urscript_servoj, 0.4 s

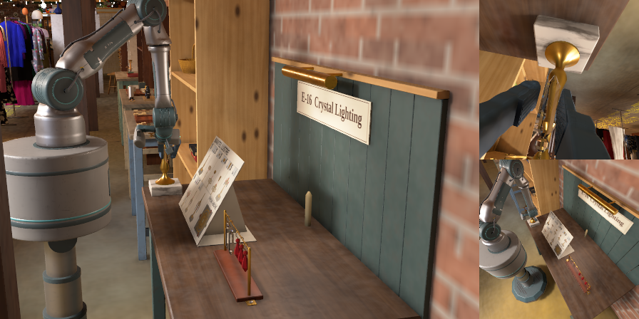R joints -13 48 130 -62 -43 7, 460 249 172, 21 66 -72, -94 35 4, 26. Torso joints 414. Base. Camera -264 -1781 681, 45 86 -24, 89 -46 0
servoj([-0.2184, 0.8321, 2.2629, -1.0837, -0.7501, 0.1190])
rq_move(182)
set_torso([0.414])
set_base([0.000, 0.000, 0.0000])

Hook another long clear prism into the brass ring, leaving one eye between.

servoj([-0.2215, 0.8305, 2.2703, -1.0754, -0.7526, 0.1116])
